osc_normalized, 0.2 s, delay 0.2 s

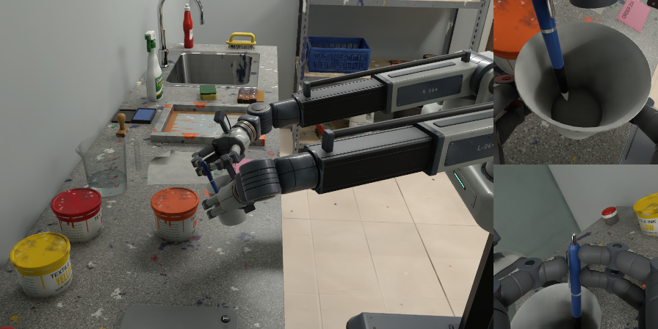R 759 249 204, 46 88 -12, 79 -47 -38, 8, tips 0 -15 130, 12 10 130, -12 10 131. L 704 257 129, 28 -70 -66, -85 -50 17, 70, tips 0 47 145, 12 -41 147, -12 -39 146. Camera 632 1150 724, 3 -87 -49, -100 -5 2

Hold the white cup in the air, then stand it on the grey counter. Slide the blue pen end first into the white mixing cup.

[-0.009, 0.002, -0.020, 0.000, 0.000, 0.000, 1.00, 0.000, 0.000, 0.000, 0.000, 0.000, 0.000, 0.000, 0.000, 0.000, 0.000, 0.000, 0.000, 0.000, 0.000, 0.000, 0.13, 0.000, 0.000, 0.000, 0.000, 0.000, 0.000, 0.000, 0.000, 0.000]
